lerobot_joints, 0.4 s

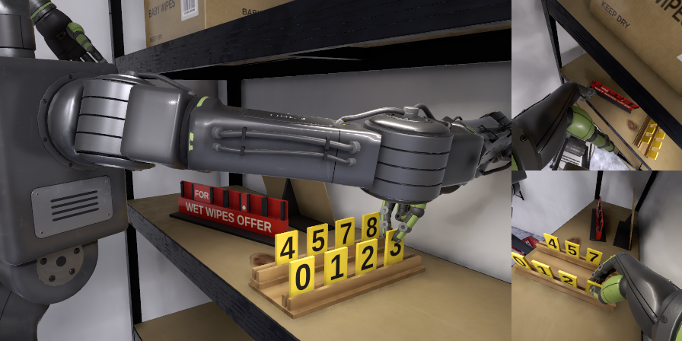R joints 74 63 -71 57 124 -102 -62, 433 -419 79, -41 16 -90, 37 93 0, 0, tips 15 38 124, 23 53 125, 6 53 125, -9 40 59, -21 40 53. L joints 136 68 -66 133 121 -93 136, 271 154 385, 15 -76 -63, -75 -50 43, 96, tips 15 12 123, 21 -106 124, 4 -106 125, -13 -107 122, -28 -104 102. Torso joints 464. Base. Camera -258 -628 318, 79 58 -18, 59 -81 -1
{"right_j1.pos": 74.4, "right_j2.pos": 63.0, "right_j3.pos": -70.7, "right_j4.pos": 56.6, "right_j5.pos": 124.0, "right_j6.pos": -101.6, "right_j7.pos": -62.4, "right_grip.pos": 0, "right_thumb_x.pos": 14.8, "right_thumb_y.pos": 38.1, "right_thumb_z.pos": 123.9, "right_index_x.pos": 23.4, "right_index_y.pos": 52.7, "right_index_z.pos": 125.4, "right_middle_x.pos": 6.4, "right_middle_y.pos": 53.0, "right_middle_z.pos": 124.9, "right_ring_x.pos": -9.5, "right_ring_y.pos": 40.1, "right_ring_z.pos": 58.6, "right_little_x.pos": -21.1, "right_little_y.pos": 40.0, "right_little_z.pos": 53.2, "left_j1.pos": 135.8, "left_j2.pos": 68.1, "left_j3.pos": -66.4, "left_j4.pos": 132.9, "left_j5.pos": 121.1, "left_j6.pos": -93.3, "left_j7.pos": 136.2, "left_grip.pos": 100, "left_thumb_x.pos": 15.1, "left_thumb_y.pos": 12.0, "left_thumb_z.pos": 123.1, "left_index_x.pos": 21.1, "left_index_y.pos": -105.6, "left_index_z.pos": 124.2, "left_middle_x.pos": 4.0, "left_middle_y.pos": -106.2, "left_middle_z.pos": 125.3, "left_ring_x.pos": -12.6, "left_ring_y.pos": -106.9, "left_ring_z.pos": 121.5, "left_little_x.pos": -28.1, "left_little_y.pos": -104.4, "left_little_z.pos": 102.2, "t1.pos": 463.6, "forward.pos": 0.0, "left.pos": 0.0, "turn_left.pos": 0.0}

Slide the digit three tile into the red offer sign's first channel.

{"right_j1.pos": 80.4, "right_j2.pos": 68.1, "right_j3.pos": -71.6, "right_j4.pos": 68.7, "right_j5.pos": 128.1, "right_j6.pos": -96.4, "right_j7.pos": -48.3, "right_grip.pos": 0, "right_thumb_x.pos": 17.1, "right_thumb_y.pos": 57.4, "right_thumb_z.pos": 116.0, "right_index_x.pos": 20.9, "right_index_y.pos": 41.8, "right_index_z.pos": 120.8, "right_middle_x.pos": 5.5, "right_middle_y.pos": 44.0, "right_middle_z.pos": 120.1, "right_ring_x.pos": -10.4, "right_ring_y.pos": 41.9, "right_ring_z.pos": 56.6, "right_little_x.pos": -21.0, "right_little_y.pos": 40.9, "right_little_z.pos": 51.8, "left_j1.pos": 135.8, "left_j2.pos": 68.1, "left_j3.pos": -66.4, "left_j4.pos": 132.9, "left_j5.pos": 121.2, "left_j6.pos": -93.3, "left_j7.pos": 136.2, "left_grip.pos": 100, "left_thumb_x.pos": 15.1, "left_thumb_y.pos": 12.0, "left_thumb_z.pos": 123.1, "left_index_x.pos": 21.1, "left_index_y.pos": -105.6, "left_index_z.pos": 124.2, "left_middle_x.pos": 4.0, "left_middle_y.pos": -106.2, "left_middle_z.pos": 125.3, "left_ring_x.pos": -12.6, "left_ring_y.pos": -106.9, "left_ring_z.pos": 121.5, "left_little_x.pos": -28.1, "left_little_y.pos": -104.4, "left_little_z.pos": 102.2, "t1.pos": 463.3, "forward.pos": 0.0, "left.pos": -0.1, "turn_left.pos": 0.0}
